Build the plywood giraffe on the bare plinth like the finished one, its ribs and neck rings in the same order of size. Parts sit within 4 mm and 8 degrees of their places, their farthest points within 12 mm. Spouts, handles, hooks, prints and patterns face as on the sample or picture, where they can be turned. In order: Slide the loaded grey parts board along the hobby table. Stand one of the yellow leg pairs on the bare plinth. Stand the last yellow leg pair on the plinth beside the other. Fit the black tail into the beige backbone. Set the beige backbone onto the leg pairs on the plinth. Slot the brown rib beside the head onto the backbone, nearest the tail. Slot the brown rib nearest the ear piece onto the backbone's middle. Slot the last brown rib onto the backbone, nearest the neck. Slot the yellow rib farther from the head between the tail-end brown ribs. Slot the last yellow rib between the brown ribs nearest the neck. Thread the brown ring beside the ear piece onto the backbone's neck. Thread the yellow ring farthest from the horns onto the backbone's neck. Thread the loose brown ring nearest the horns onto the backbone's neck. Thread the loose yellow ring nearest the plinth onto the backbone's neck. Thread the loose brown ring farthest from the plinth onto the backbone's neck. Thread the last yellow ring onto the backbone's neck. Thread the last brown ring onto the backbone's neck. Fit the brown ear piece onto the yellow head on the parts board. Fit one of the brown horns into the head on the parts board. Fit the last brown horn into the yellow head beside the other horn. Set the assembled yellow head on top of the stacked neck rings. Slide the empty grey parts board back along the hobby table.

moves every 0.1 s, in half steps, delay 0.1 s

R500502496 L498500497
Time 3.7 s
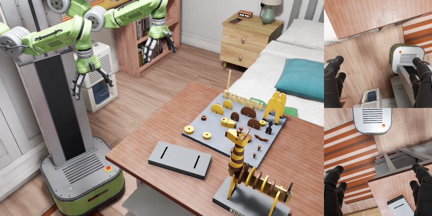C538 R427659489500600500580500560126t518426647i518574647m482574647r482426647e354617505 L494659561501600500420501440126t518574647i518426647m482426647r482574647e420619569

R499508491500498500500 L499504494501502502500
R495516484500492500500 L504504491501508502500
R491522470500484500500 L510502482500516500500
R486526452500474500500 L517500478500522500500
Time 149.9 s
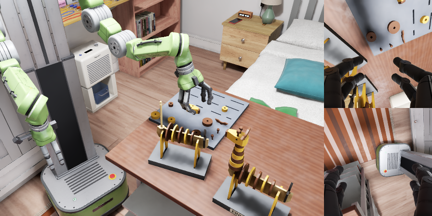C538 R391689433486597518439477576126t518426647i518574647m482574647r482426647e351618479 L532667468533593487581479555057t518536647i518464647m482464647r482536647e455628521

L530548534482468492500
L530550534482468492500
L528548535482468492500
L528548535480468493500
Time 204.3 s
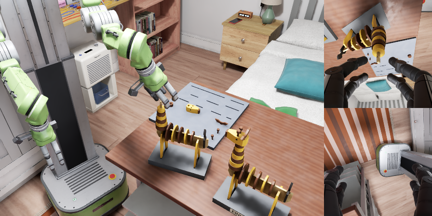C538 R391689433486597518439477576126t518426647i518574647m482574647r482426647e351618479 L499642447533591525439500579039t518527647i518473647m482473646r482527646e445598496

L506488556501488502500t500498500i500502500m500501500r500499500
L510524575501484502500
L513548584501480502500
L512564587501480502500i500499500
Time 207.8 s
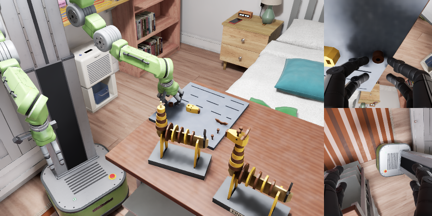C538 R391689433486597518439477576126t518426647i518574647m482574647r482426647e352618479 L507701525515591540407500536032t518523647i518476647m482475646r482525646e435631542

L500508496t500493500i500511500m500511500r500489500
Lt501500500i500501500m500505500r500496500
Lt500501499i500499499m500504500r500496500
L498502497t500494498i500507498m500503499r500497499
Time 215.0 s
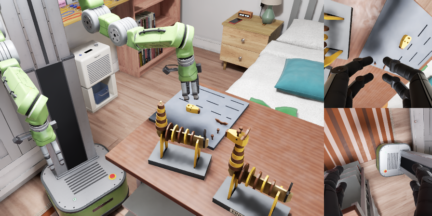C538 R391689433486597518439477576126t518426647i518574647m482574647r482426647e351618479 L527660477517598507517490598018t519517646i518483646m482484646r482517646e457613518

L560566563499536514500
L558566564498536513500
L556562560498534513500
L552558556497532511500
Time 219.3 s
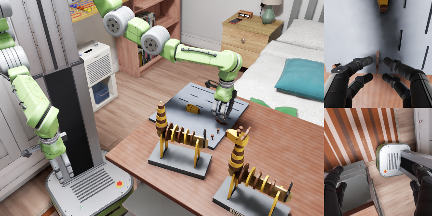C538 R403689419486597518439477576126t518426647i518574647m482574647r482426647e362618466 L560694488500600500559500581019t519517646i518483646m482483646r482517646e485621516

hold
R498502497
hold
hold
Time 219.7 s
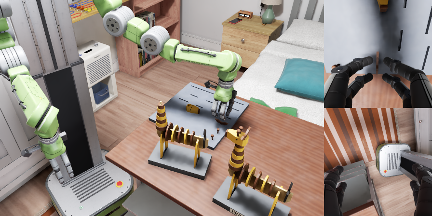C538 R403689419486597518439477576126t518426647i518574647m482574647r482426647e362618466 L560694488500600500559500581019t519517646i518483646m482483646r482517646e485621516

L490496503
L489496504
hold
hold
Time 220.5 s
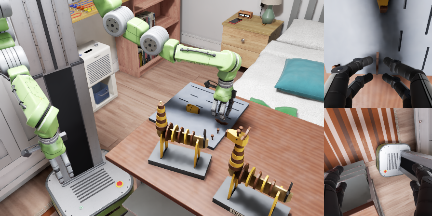C538 R403689419486597518439477576126t518426647i518574647m482574647r482426647e362618466 L560694488500600500559500581019t519517646i518483646m482483646r482517646e485621516

L493528499
L490532503
L490530503t500498500i500502500m500502500r500498500
L490520503t500496500i500504500m500505500r500496500
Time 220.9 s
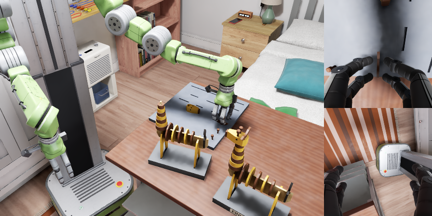C538 R403689419486597518439477576126t518426647i518574647m482574647r482426647e362618466 L561700487500600500559500581019t519517646i518483646m482483646r482517646e487621515

L489510501i500504500r500496500
Lt500496500i500504500m500505500r500495500
L489498501t500496500i500504500m500505500r500495500
Lt500496500i500504500m500505500r500495500
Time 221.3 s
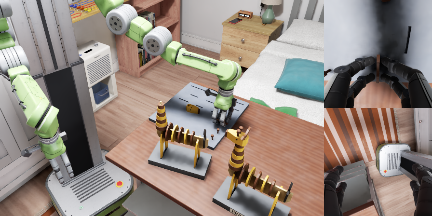C538 R403689419486597518439477576126t518426647i518574647m482574647r482426647e362618466 L561704487500600500559500581011t519513646i518487646m482488646r482513646e488621514

Lt500496500i500504500m500505500r500495500
Lt500496500i500505500m500501500r500499500
L489494501t500499500i500501500m500502499r500498499
L489484501t500492496i500513494m500514493r500486493
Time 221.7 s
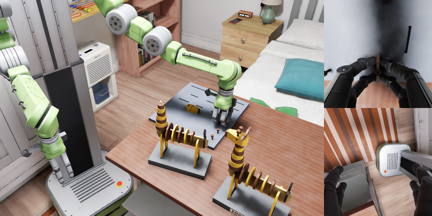C538 R403689419486597518439477576126t518426647i518574647m482574647r482426647e362618466 L561704487500600500559500581004t519509646i518490647m482491647r482510647e488621514

L490472503t500484491i500524486m500526486r500474486
L490456503500502500500t500479488i500531481m500532481r500469481
L487448505500506500500i500529482m500531481
L480458509500514500500t500481489
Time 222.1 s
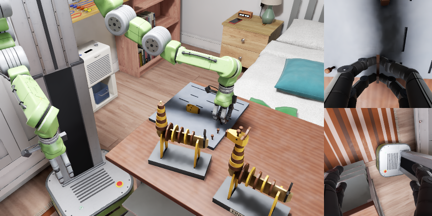C538 R403689419486597518439477576126t518426647i518574647m482574647r482426647e362618466 L561698487500600500559500580000t519507646i518492646m482492646r482508646e486621515

L474476515501522502500
L468490520501530502500
L464496522500536500500
L463498523500538500500
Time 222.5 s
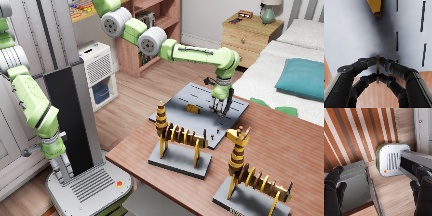C538 R403689419486597518439477576126t518426647i518574647m482574647r482426647e362618466 L557692490500600500571500570000t519507645i518492646m482493646r482508646e482623518

L464498522500538500500
L464500522501538502500
L464500525501538502500
L465500524500538500500
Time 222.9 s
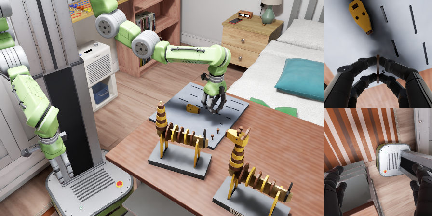C538 R403689419486597518439477576126t518426647i518574647m482574647r482426647e362618466 L551692494500600500586500551000t519507645i518492646m482493646r482508646e475628522

L464500522500538500500
L463500523500538500500
L463500523500538500500
L465500524501538502500
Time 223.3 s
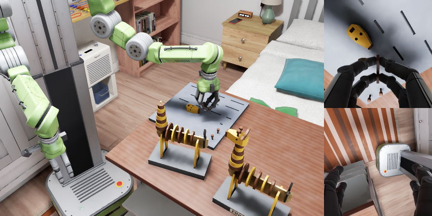C538 R403689419486597518439477576126t518426647i518574647m482574647r482426647e362618466 L544692500500600499598500521000t519507645i518492646m482493646r482508646e468633525

L465500524501538502500
L464500522500538500500
L464500522500538500500
L464498522500538500500
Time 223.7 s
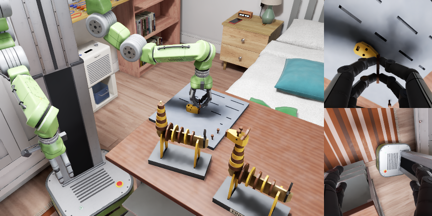C538 R403689419486597518439477576126t518426647i518574647m482574647r482426647e362618466 L537692505500600499600500493000t519507645i518492646m482493646r482508646e461636529

L464500522503536501500
L468500520503534501500
L471500518500532500500
L474500515500528500500
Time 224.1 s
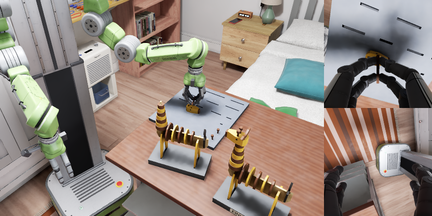C538 R403689419486597518439477576126t518426647i518574647m482574647r482426647e362618466 L531692510500600500594500466000t519507645i518492646m482493646r482508646e454638532

L477502513500520500500
L484502509500514500500
L490502503501508502500
L493504499
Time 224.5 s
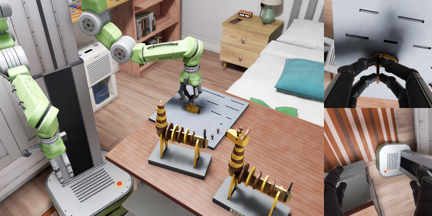C538 R403689419486597518439477576126t518426647i518574647m482574647r482426647e362618466 L527692513500600499587500451000t519507645i518492646m482493646r482508646e450640534

L495502498
hold
hold
L495502498
L495506498500502500500
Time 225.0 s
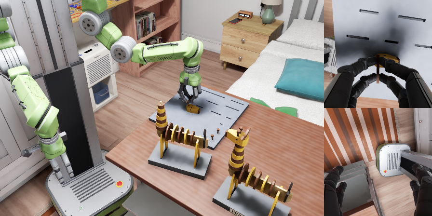C538 R403689419486597518439477576126t518426647i518574647m482574647r482426647e362618466 L527692513499600500587501450000t519507645i518492646m482493646r482508646e450640534

L495510498500504500500
L495512498
L495512498
L496510500
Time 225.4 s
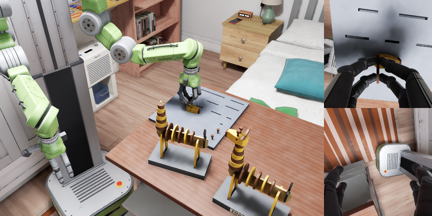C538 R403689419486597518439477576126t518426647i518574647m482574647r482426647e362618466 L526694513499600500586501449000t519507645i518492646m482493646r482508646e450640534

L496508500
L495506498
L495508498
L495512498
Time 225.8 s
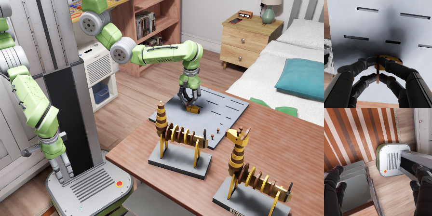C538 R403689419486597518439477576126t518426647i518574647m482574647r482426647e362618466 L526696513499600500586501449000t519507645i518492646m482493646r482508646e450641534

L496514500
L494514501
L494514501
L493514499
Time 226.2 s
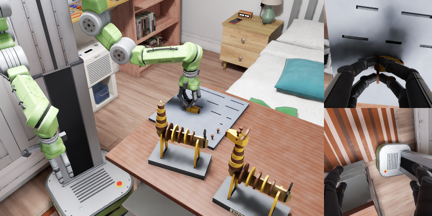C538 R403689419486597518439477576126t518426647i518574647m482574647r482426647e362618466 L526698513499600500586501449000t519507645i518492646m482493646r482508646e450642534

L493512499
L493514499
hold
hold
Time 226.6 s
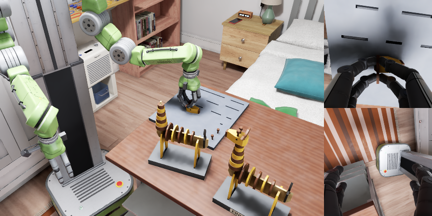C538 R403689419486597518439477576126t518426647i518574647m482574647r482426647e362618466 L526698513500600500586500449000t519507645i518492645m482493646r482508646e450642534

Lt500488494i500518491m500519491r500481491
Lt500498499i500504499m500504499r500496499
L491512500t500501500i500499500m500499500r500501500
Lt500501500i500499500m500499500r500501500
Lt500502500i500498500m500499500r500501500
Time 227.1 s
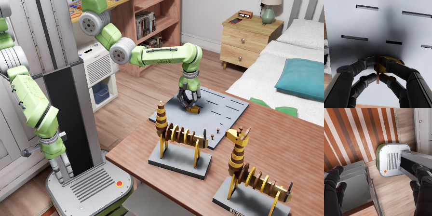C538 R403689419486597518439477576126t518426647i518574647m482574647r482426647e362618466 L526698513500600500586500449002t519509646i518491646m482491646r482509646e449642534

L493508499t500503500i500498500m500498500r500502500
L493496499t500507501i500495500m500494500r500507501
L493482499t500509501i500494500m500493499r500509501
L496460497t500507501i500496500m500495500r500507501
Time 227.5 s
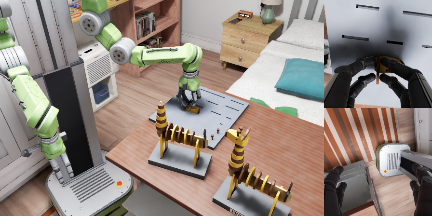C538 R403689419486597518439477576126t518426647i518574647m482574647r482426647e362618466 L526698514499600500586501449011t519513646i518487646m482487646r482513646e449642534

L498446492502498499500i500497501m500496501
L505456472499490498500i500498501m500498501e543486490
L515476448496482497500m500498500r500501500e552490482
L527492425494474497500e560488476
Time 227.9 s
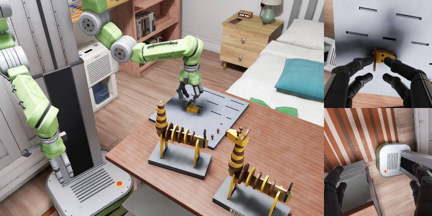C538 R403689419486597518439477576126t518426647i518574647m482574647r482426647e362618466 L527689510500600499588499453020t519518646i518483647m482482647r482518646e451639533

L534500410492466498500i500499500e566484470
L535504403491464496500
L536506400491464496500
L536506400489462497500
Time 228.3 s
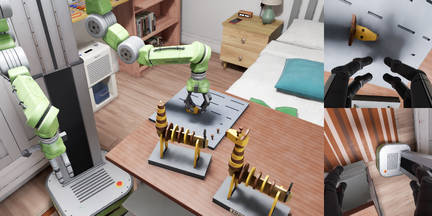C538 R403689419486597518439477576126t518426647i518574647m482574647r482426647e362619466 L535689491503600494597496475021t519518646i518482647m482481646r482518646e459637526

L535506403489462497500
L532506409489466497500
L529506417489470497500
L525506434489474497500
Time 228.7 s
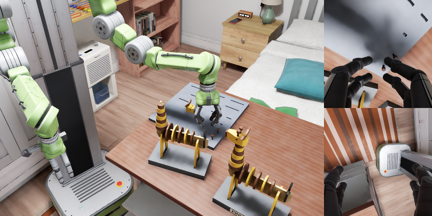C538 R403689419486597518439477576126t518426647i518574647m482574647r482426647e362619466 L543691470506599489600494501021t519518646i518482647m482481646r482518646e469632516

L517506449492480498500
L508506466495486498500
L503504480497492499500
L498502492
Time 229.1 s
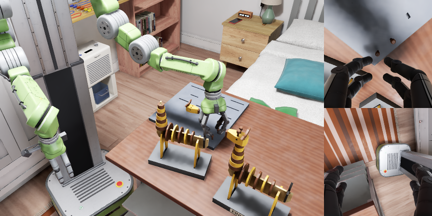C538 R403689419486597518439477576126t518426647i518574647m482574647r482426647e362619466 L548692460508599485599494515021t519518646i518482647m482481646r482518646e474628510

hold
hold
hold
hold
L496516500
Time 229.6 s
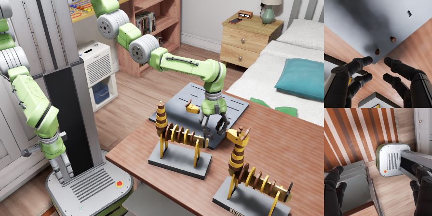C538 R403689419486597518439477576126t518426647i518574647m482574647r482426647e362619466 L548692459509599485599494516021t519518646i518482647m482481646r482518646e474627509

L496532500499500498500
L495538503
L495532503t500498500i500504499m500502500r500498500
L494522501500500500500t500496500i500506499m500505500r500496500
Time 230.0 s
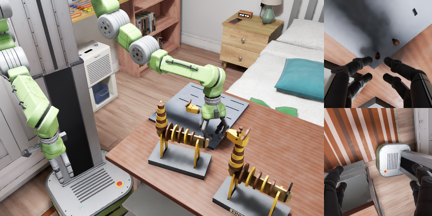C538 R403689419486597518439477576126t518426647i518574647m482574647r482426647e362619466 L548698459509598485599493516021t519518646i518482647m482481646r482518646e474629509

L496512500i500505500r500496500
L496506500t500496500i500504500m500505500r500496500
Lt500496500i500504500m500505500r500496500
Lt500496500i500505500m500505500r500496500
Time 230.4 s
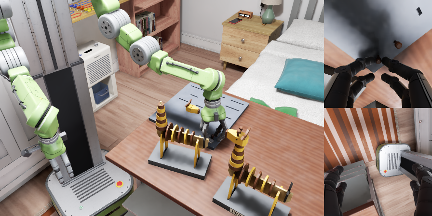C538 R403689419486597518439477576126t518426647i518574647m482574647r482426647e362619466 L548701459509598485599494516010t519513646i518487646m482487646r482514646e475629509

Lt500501500i500500501m500505500r500495500
Li500499500m500505500r500495500
L494498501m500505500r500495500
L494486501i500500499m500504500r500495500
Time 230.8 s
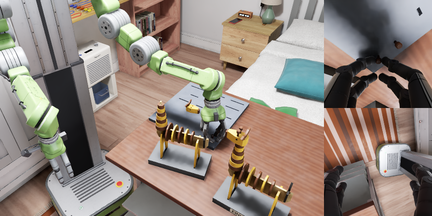C538 R403689419486597518439477576126t518426647i518574647m482574647r482426647e362619466 L548701460509598485599494516011t519514646i518487647m482492647r482509647e475629509

L496472500t500495498i500509497m500506497r500494497
L495456503500498500500t500486494i500522490m500519489r500481489
L492450511500494500500t500499500i500502500m500504499r500497499
L487460530501486502500t500491496i500513494m500516493r500484493
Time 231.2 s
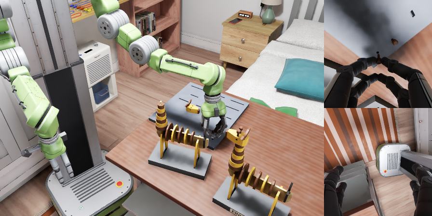C538 R403689419486597518439477576126t518426647i518574647m482574647r482426647e362619466 L548694460509598485598493517006t519512646i518491646m482495646r482506646e474629510

L483474548500476504500t500482491i500525486m500528484r500473484
L480488562501470506500t500477487i500532479m500534476r500466477
L477494570501464506500t500478488i500531480m500533477
L476496573503462505500
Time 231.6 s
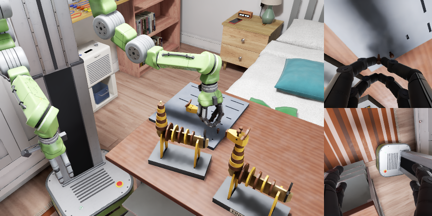C538 R403689419486597518439477576126t518426647i518574647m482574647r482426647e362619466 L545689471509599486594496535005t519511645i518491645m482496646r482505646e470630515

L477498574502462503500i500531481
L476498573502464503500r500467478
L477500574503464505500
L477498574503462505500
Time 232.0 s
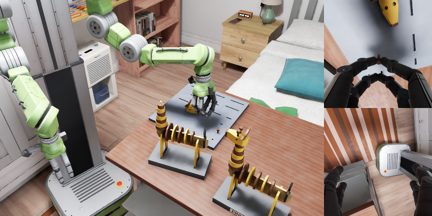C538 R403689419486597518439477576126t518426647i518574647m482574647r482426647e362619466 L541688487510599490580498559005t519511645i518491645m482496646r482505646e462633524

L478498572502462503500
Re506496503 L478500567502466503500e496512530
L480500562501470502500
L483500551501474502500
